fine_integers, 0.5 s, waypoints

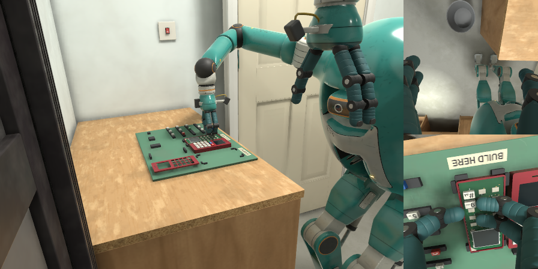R 439 -313 25, 0 7 -100, 6 100 7, 13, tips 0 -16 130, 12 15 131, -12 14 130. L 414 217 243, 0 0 -100, 0 -100 0, 126, tips 0 75 145, 12 -74 147, -12 -74 147. Base. Camera 735 570 354, -27 -90 -33, -95 31 -5
43924,-31347,2486,908,31359,1042,1317,0,-1623,12979,1152,1452,13094,-1152,1355,13039,41356,21684,24253,31401,12,2,12610,0,7514,14544,1151,-7405,14655,-1152,-7406,14654,0,0,0

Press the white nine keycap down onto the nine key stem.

43460,-29846,3849,915,31388,84,1232,0,-1515,12981,1151,1431,13069,-1152,1434,13040,41360,21685,24253,31403,7,6,12610,0,7514,14544,1152,-7405,14655,-1152,-7406,14654,-1,1,0
